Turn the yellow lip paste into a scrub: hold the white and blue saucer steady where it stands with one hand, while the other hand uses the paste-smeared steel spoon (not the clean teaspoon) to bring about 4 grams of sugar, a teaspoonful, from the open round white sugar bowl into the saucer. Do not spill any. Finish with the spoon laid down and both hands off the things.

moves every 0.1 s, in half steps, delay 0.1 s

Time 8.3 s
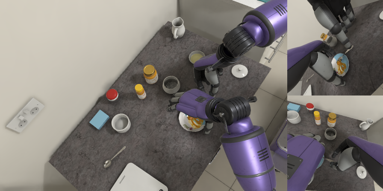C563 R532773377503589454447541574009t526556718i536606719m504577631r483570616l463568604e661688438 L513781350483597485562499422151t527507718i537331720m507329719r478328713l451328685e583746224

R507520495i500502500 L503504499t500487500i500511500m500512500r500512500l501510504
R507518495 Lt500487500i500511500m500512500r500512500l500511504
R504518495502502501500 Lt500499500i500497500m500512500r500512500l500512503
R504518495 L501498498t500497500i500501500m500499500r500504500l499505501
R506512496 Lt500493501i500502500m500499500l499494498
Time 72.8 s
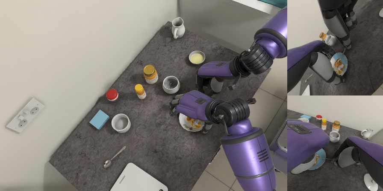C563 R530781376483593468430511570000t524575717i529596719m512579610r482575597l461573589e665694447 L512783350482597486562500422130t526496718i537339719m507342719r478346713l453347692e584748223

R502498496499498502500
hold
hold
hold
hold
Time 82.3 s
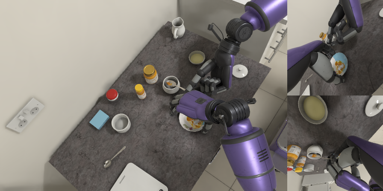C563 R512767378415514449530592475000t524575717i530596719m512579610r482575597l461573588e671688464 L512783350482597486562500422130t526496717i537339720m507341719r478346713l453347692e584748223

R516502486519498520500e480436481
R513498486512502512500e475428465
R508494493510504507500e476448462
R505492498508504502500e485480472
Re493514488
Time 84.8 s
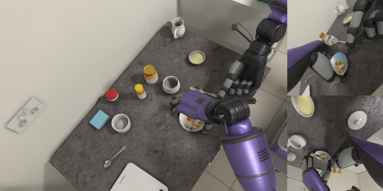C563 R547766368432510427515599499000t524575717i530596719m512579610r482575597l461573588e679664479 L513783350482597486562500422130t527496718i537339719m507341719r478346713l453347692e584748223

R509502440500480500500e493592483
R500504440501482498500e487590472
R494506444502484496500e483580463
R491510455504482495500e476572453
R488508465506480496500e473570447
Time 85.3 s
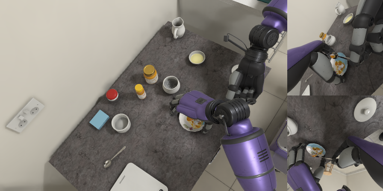C563 R549769353447514416519598504000t524575717i530596719m512579610r482575597l461573588e677679475 L512783350482597486562500422130t527496717i537339719m507341719r478346713l453347692e584748223

R485506490512478495500e474556445
R487502514520478492500e469534440
R486498524524480492500e462516432
R486498520528482493500e457506424
R485500517530482497500e459502420
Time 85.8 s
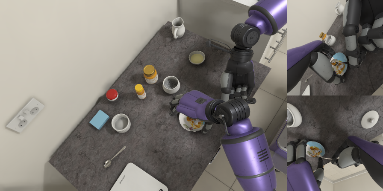C563 R546771354469531410525594524000t524575717i530596719m512579610r482575597l461573588e670686462 L512783350482597486562500422130t527496717i537339719m507341719r478346713l453347692e584748223

R487500518533482501500e460500418
R488502521531482504500e468504424
R490506520530482508500e472508431
R490508520529480510500e475510437
R490508520528478511500e475502441
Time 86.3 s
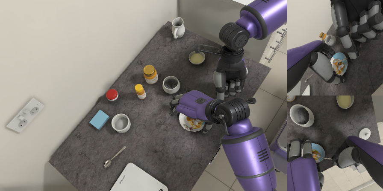C563 R544774360487555417516583553000t524575717i530596719m512579610r482575597l461573588e662684446 L512783350482597486562500422130t527496717i537339719m507341719r478346713l453347692e585747223

R488504521527478513500e478502445
R488500521529478514500e482504449
R489500517529480514500e486504455
R490502515528480516500e486504464
R489500514527480518500e491508473 Lt499491501i499506501
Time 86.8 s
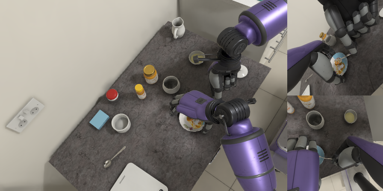C563 R541777367498573431495569573000t524575717i530596719m512579610r482575597l461573588e659682437 L512783350482597486562500422130t527496717i537339719m507341719r478346713l453347692e584748223

R489498514526480519500e495516482
R489498513525478521500e499520493
R489500514524480523500e500524500
R489502514522480524500e504530506
R489500513522480524500e506536510
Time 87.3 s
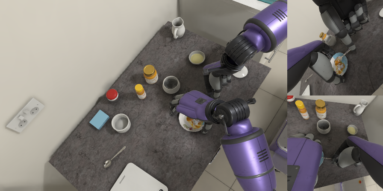C563 R538779372497586450469547582000t524575717i530596719m512579610r482575597l461573588e659683437 L512783350482597486562500422130t526496718i536339720m507341719r478346713l453347692e584748223

R490500511521480526500e507536517
R488504510518480527500e509530522
R488504510516480526500e513534524
R490504511515482528500e519546529
R495504506513484524500e521554526
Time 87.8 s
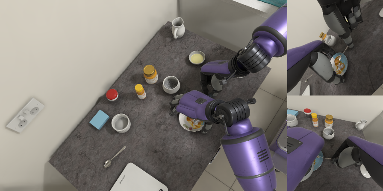C563 R533780377486593465445522580000t524575717i530596719m512579610r482575597l461573588e663689444 L512783350482597486562500422130t526496718i536339720m507341719r478346713l453347692e584748223

R496504505508488520500e519556516
R497500501503492512500
hold
hold
hold
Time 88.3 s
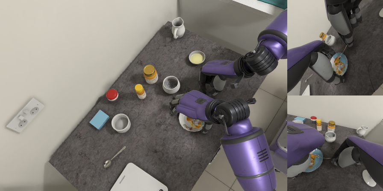C563 R532781378478592469437511577000t524575717i530596719m512579610r482575597l461573588e667697450 L512783350482597486562500422130t526496718i536339720m507341719r478346713l453347692e584748223

R502496496
hold
hold
R501498498501500498500
hold
hold
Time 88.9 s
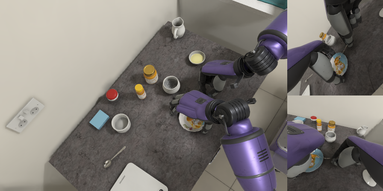C563 R532781378478593469437511577000t524575717i530596719m512579610r482575597l461573588e666697450 L512783350482597486562500422130t526496718i536339720m507341719r478346713l453347692e584748223

hold
hold
hold
hold
R503496495497506496500
R504496491494512490500
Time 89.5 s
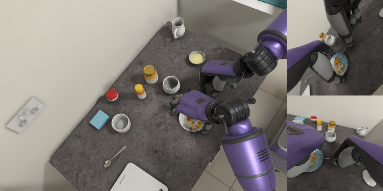C563 R532781378478593469437511577000t524575717i530596719m512579610r482575597l461573588e666697449 L512783350482597486562500422130t526496718i536339720m507341719r478346713l453347692e584748223

R503496486490516484500
R503498486489520481500
R502498483489520481500
R502498483489520481500
R503498486490518484500
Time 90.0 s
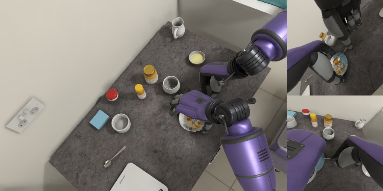C563 R532781375486592462452527583000t524575717i530596719m512579610r482575597l461573588e663697439 L512783350482597486562500422130t526496718i536339720m507341719r478346713l453347692e584748223

R503496488492514489500
R504496493
R504496497502502501500
hold
hold
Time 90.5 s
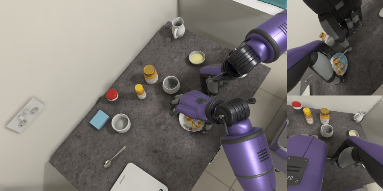C563 R533781372491590458464536586000t524575717i530596719m512579610r482575597l461573588e660696432 L512783350482597486562500422130t526496718i536339720m507341719r478346713l453347692e584748223

hold
hold
R502498501
R502496501
R502496501
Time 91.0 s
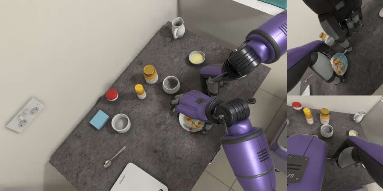C563 R532781372490590459464536586000t524575717i530596719m512579610r482575597l461573588e660696432 L512783350482597486562500422130t526496718i536339720m507341719r478346713l453347692e584748223

hold
hold
hold
Rt502508497i501492497 Lt500496500i500503500m500501500l500498499
Rt499500500i500499500l500500501 Lt501500500i500501500m500501500l500499500
Rt500499500i500502500l500500501 Lt500502500i500498500m500498500r500498500l500498499
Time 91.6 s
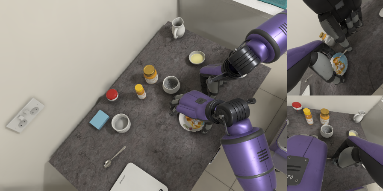C563 R532781372490590459464536586000t524575717i530596719m512579610r482575597l461573588e660696432 L512783350482597486562500422130t526496718i536339720m507341719r478346713l453347692e584748223

R503498499t500498500i500503500l501500500 Lt500502500i500497500m500497500r500497500l499494498
Rt501497500i500504500l501500500 Lt499503500i500496500m500495500r500495500l499493498
Rt501488500i499508500m500499503r500499503l501499503 Lt500508500i500492500m500491500r500488500l499487496
Rt501479500i497517500m500497511r501494506l500500506 Lt500513500i500490501m500484500r500483500l499482493
Rt501476501i497519500m500498508r500497510l501498506 Lt500514500i500487500m500485500r500485500
